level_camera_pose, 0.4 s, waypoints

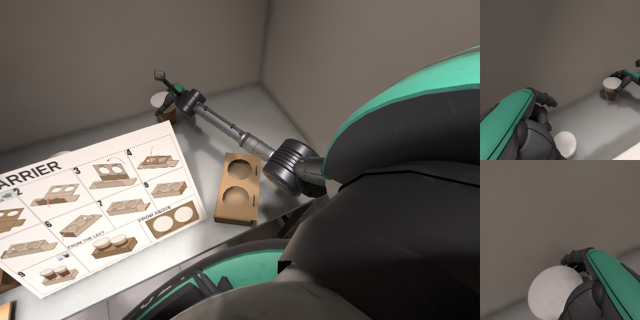R -258 499 580, -75 64 16, 20 -1 98, 96, tips 15 -12 122, 21 106 123, 4 108 124, -12 108 121, -28 106 101. L -428 255 230, 31 92 23, 37 11 -92, 72, tips 16 13 123, 15 -105 124, 6 -43 74, -10 -40 66, -22 -39 60. Base. Head -36 54. Camera 593, 2 83 56, 100 -3 0
R435625395425564516520499598096t500500500i500500500m500500500r500500500l500500500 L393564307531592523537511408072t500500500i500500500m500500500r500500500l500500500 B500500500 E500500

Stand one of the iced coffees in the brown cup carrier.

R435625395425564516520499598086t500508503i500487502m500488501r500483500l500490505 Li500501500r500500499
